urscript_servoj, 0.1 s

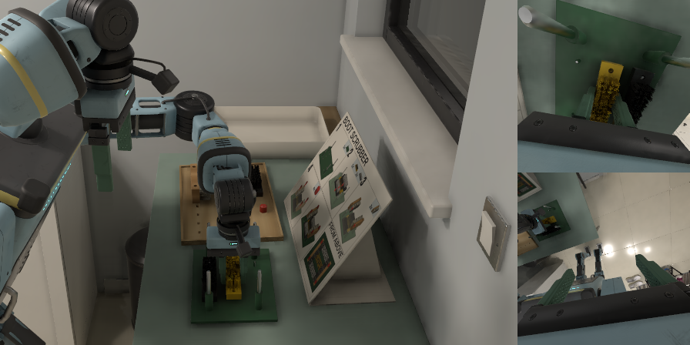R joints 15 142 56 91 -34 111 -135, 352 -251 496, 0 0 -100, 0 -100 0, 110. L joints 115 25 -97 98 86 -82 -11, 498 83 33, 0 0 -100, -99 -11 0, 31. Torso joints 394. Base. Camera 580 -1086 960, -2 87 -49, 100 4 3
servoj([0.2635, 2.4787, 0.9718, 1.5938, -0.5902, 1.9320, -2.3509]) # right
rq_move(0) # right
servoj([2.0093, 0.4342, -1.6984, 1.7027, 1.5045, -1.4295, -0.1893]) # left
rq_move(183) # left
set_torso([0.394])
set_base([0.000, 0.000, 0.0000])

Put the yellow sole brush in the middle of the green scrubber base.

servoj([1.9975, 0.4324, -1.7034, 1.6989, 1.4928, -1.4213, -0.1892]) # left
rq_move(208) # left
set_base([0.000, 0.000, -0.0003])
